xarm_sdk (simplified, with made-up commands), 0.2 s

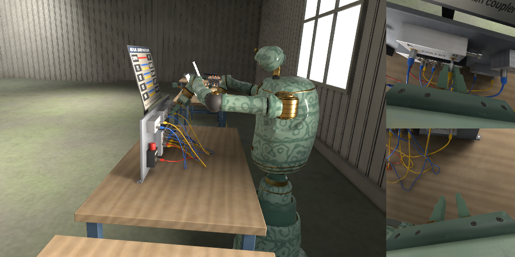R 382 -329 1064, 38 15 -91, 38 -93 1, 25. L 607 -49 1099, 58 0 -81, 0 -100 0, 12. Base. Camera 390 1470 1429, 6 -96 -27, -100 -8 4
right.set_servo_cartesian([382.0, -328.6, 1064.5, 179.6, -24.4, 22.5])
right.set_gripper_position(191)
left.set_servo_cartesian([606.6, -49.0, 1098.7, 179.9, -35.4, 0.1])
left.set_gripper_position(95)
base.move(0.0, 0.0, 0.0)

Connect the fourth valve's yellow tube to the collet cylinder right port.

right.set_servo_cartesian([381.9, -328.5, 1064.6, 179.6, -24.4, 22.5])
left.set_servo_cartesian([616.4, -49.6, 1099.2, 179.9, -35.6, 0.0])
left.set_gripper_position(0)
base.move(-0.1, 0.0, 0.0)
